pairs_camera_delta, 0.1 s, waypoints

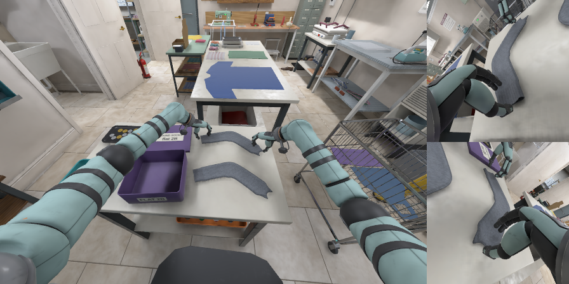R 218 25 676, -4 65 76, -72 -55 43, 41, tips 12 13 104, 18 66 105, 4 66 105. L -51 -32 735, 8 67 74, -91 35 -22, 42, tips 12 -12 104, 18 -66 105, 4 -66 105. Base. Head 6 41. Camera 543, -1 -69 -73

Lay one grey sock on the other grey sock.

R: position x=+0 y=+0 z=+0 rotation rx=+0.8 ry=+0.4 rz=+0.1 grip=+1 thumb thumb_x=+0 thumb_y=+0 thumb_z=+0 index index_x=+0 index_y=+0 index_z=+0 middle middle_x=+0 middle_y=-1 middle_z=+0 | L: position x=+0 y=-1 z=+0 rotation rx=+0.0 ry=-0.4 rz=-0.1 grip=+1 thumb thumb_x=+0 thumb_y=+0 thumb_z=+0 index index_x=+0 index_y=+0 index_z=+0 middle middle_x=+0 middle_y=+0 middle_z=-1 | base forward=+0 left=+0 turn_left=+0.0
